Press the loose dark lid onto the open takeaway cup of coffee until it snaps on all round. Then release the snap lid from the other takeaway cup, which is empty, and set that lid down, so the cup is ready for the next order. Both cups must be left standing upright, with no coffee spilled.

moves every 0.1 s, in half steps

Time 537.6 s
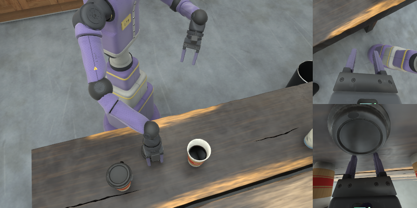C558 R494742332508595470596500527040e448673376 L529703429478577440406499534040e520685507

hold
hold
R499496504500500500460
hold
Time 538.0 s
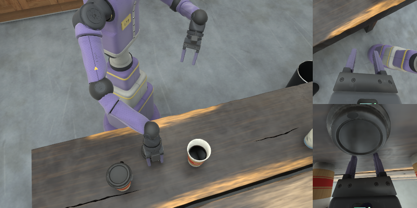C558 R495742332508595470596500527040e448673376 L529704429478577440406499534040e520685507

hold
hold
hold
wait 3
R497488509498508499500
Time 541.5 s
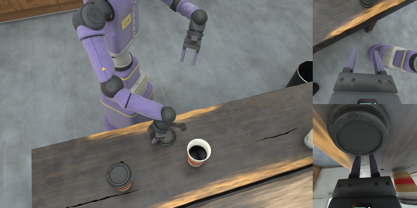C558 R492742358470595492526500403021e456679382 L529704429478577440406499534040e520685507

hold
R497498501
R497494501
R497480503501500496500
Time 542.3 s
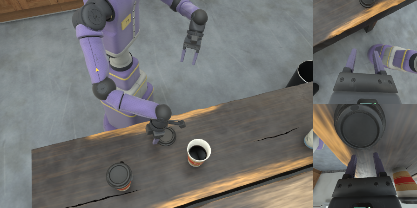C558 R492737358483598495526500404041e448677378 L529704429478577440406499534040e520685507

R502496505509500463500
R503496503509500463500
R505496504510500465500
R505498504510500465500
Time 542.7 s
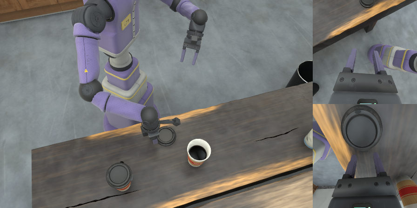C558 R493737358510599503526500404041e437678378 L529704429478577440406499534040e520685507

R503498503511500463500
R503496503511500463500
R503494503508500465500
R502494505508500465500
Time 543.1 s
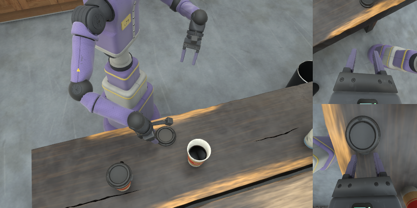C558 R494737358534594510526500404041e428678378 L529704429478577440406499534040e520685507

R501496504510500465500
R497494503510500465500
R493494502509500467500
R494496500505500479500
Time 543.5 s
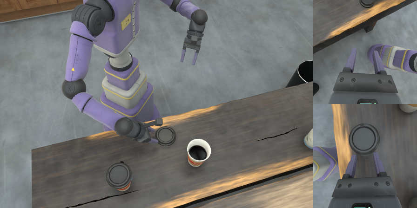C558 R494736358559579517527501404041e422679381 L529704429478577440406499534040e520685507

hold
hold
hold
hold
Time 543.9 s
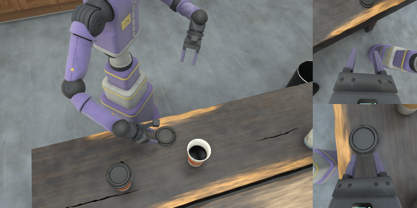C558 R494736358562577517527500404041e422679381 L529704429478577440406499534040e520685507

R501510504
R502522507
R501522504
R499516502
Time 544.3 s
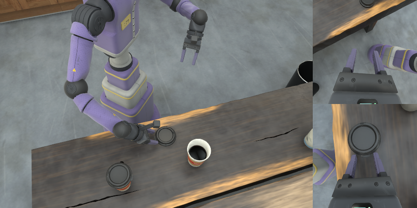C558 R494740359562577518527501404041e424682383 L529704429478577440406499534040e520685507

R499510502
R499504504
hold
hold
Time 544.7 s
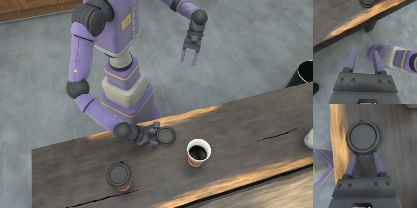C558 R494741359562577517527500404041e424682383 L529704429478577440406499534040e520685507

hold
R499498502500500500460
hold
hold
hold
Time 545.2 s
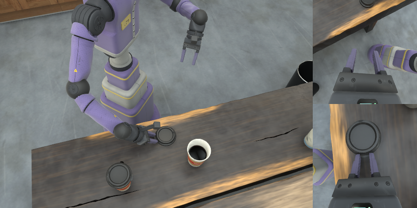C558 R494741358562577518527501404021e425682383 L529704429478577440406499534040e520685507

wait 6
R499498502
hold
hold
R499478502
R499456497500502500500
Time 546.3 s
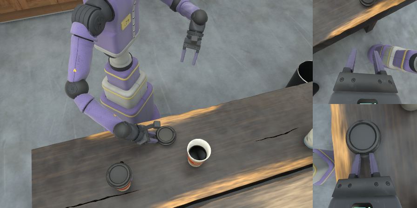C558 R494740358562577517527500404021e424682382 L529704429478577440406499534040e520685507

R502444484500514500500
R504438472500526500500e485476488
R504434463498534499500
R506434460498536499500
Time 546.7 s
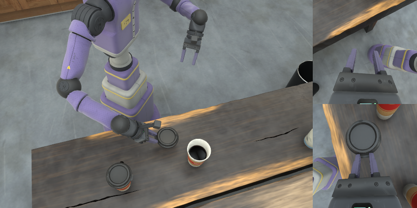C558 R495725351564577504506500400021e419675379 L529704429478577440406499534040e520685507

R506434460501536498500
R506436460501538498500
R509440461500538500500
R513446464500538500500
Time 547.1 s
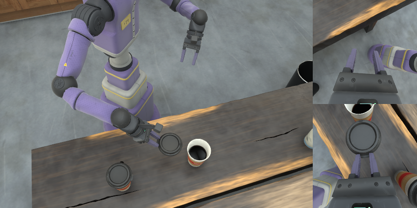C558 R497713343563577489482500402021e419669376 L529704429478577440406499534040e520685507

R518452466498536499500
R530458468498532499500
R555476471500526500500
R576492476500518500500
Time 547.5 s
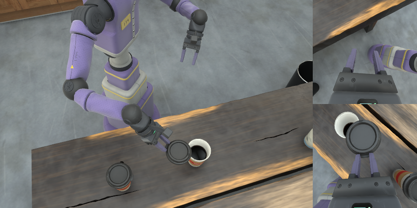C558 R507705334558577473457501410021e428670374 L529704429478577440406499534040e520685507

R577502487498514499500
R558504497498510499500
R529502502
R507500505
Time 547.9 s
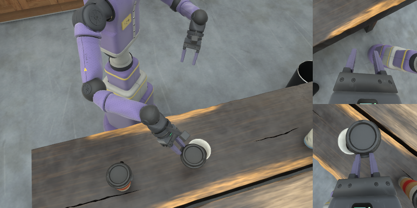C558 R518706332556577469452500412021e442673375 L529704429478577440406499534040e520685508

hold
hold
hold
hold
R514508522
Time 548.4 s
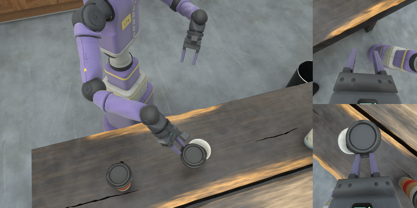C558 R518706332556577469452500412021e442674375 L529704429478577440406499534040e520685507

R527518539
R528520542
R523516536
R515514522
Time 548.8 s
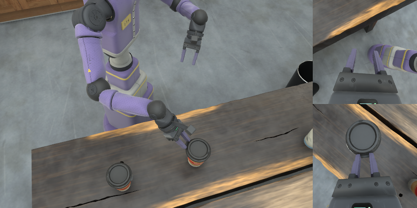C558 R523710339556577469452500412021e445677378 L529704429478577440406499534040e520685507

R506512513
R500512506
R497512503
hold
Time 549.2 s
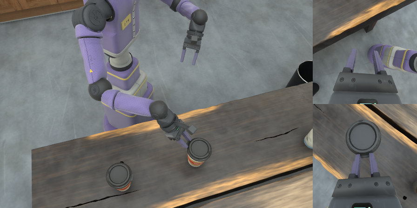C558 R525713341556577469452500412021e446678379 L529704429478577440406499534040e520685507

R499500504500500500520
hold
hold
hold
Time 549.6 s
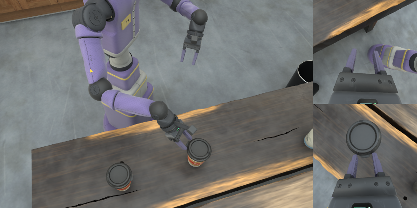C558 R525714341556577470452500412040e446678379 L529704429478577440406499534040e520685507

hold
hold
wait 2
R497476501
R503458499
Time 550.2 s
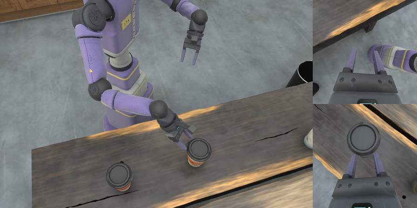C558 R525711341556577470452500412041e446678378 L529704429478577440406499534040e520685507

R522466491
R541484480
R546492478
R540496482
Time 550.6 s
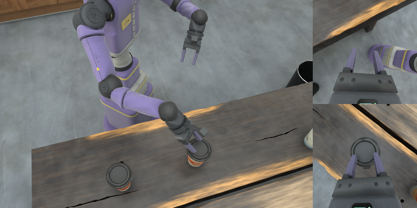C558 R533708336556577470452500412041e456674378 L529704429478577440406499534040e520685507

R524502492
R509506499
R501508503
R499510504
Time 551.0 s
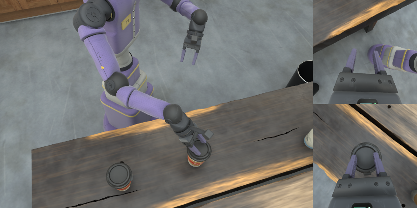C558 R536710335556577470452500412041e461672380 L529704429478577440406499534040e520685508

R499510504
R497510503
R497510503
hold
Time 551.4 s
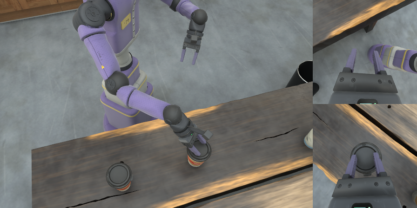C558 R536711335557576469452500412041e462672380 L529704429478576440406499534040e520685507

hold
hold
hold
R494490506
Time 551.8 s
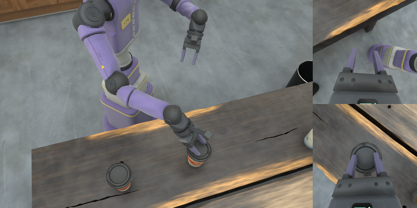C558 R536710335556577469452500412041e462672380 L529704429478576440406499534040e520685507

R487476508503500499504
R469480517507494487500
R452496528510486478507
R440510532514482473500
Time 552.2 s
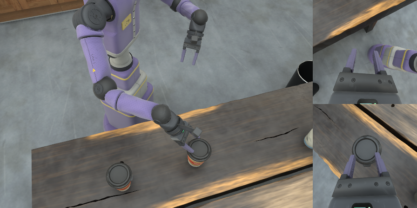C558 R530708338564573475457508410048e450675378 L529704429478577440406499534040e520685508

R437518533516480474504e421526506
R437520533514480473500e428524513
R437520533514480471503e433520517
R436518531514480471500e444518521
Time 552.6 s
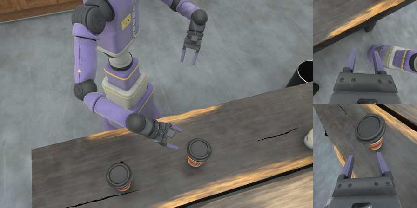C558 R515713345582558496476527407055e432680380 L529704429478577440406499534040e520685507

R436518526514480473504e459522526
R436518520516482474500
R436518514514484473500
R442516507505494479500
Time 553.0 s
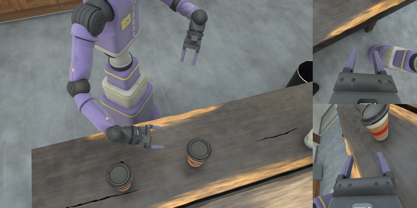C558 R503717348590542510493538408059e424685386 L529704429478577440406499534040e520685507

R451516502500508487500
R457514496495522496500
R461514491489530502503
R462514489488534504500
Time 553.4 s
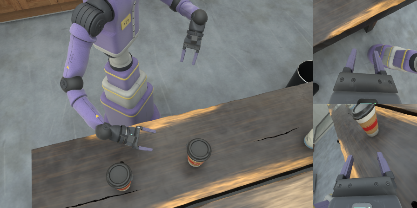C558 R493720347592538496482535408059e416687392 L529704429478577440406499534040e520685507

R462514487488534504504
R463512485488534504500
R462512482488534504505
R460512480488534504500
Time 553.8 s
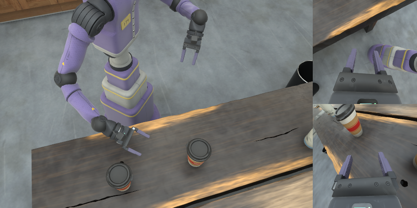C558 R484724342585540466454525415064e409688399 L529704429478577440406499534040e520685507

R460512480487534506500
R462510480486532504500e490502518
R461508478486532504500e518536551
R459512477488534504500e533550563
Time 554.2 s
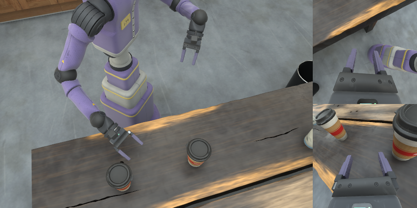C558 R476726338575538445437516424064e407690405 L529704429478577440406499534040e520685507

R457514478488536504503
R457514478488534504500
R457514477487534506500
R457514477487534506500
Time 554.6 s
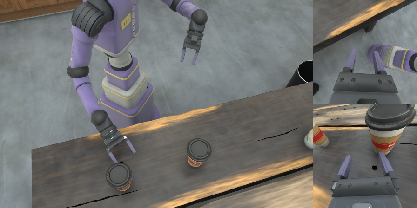C558 R466729331554533423417506445067e415698416 L529704429478577440406499534040e520685507

R459514479488534504500
R462514480490534505500
R471516479490530503500
R487522476495518502500
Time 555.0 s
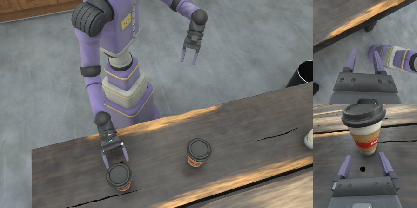C558 R459732326534528410407500464067e426702421 L529704429478577440406499534040e520685507

R499524474
R502516484
R499504496
hold
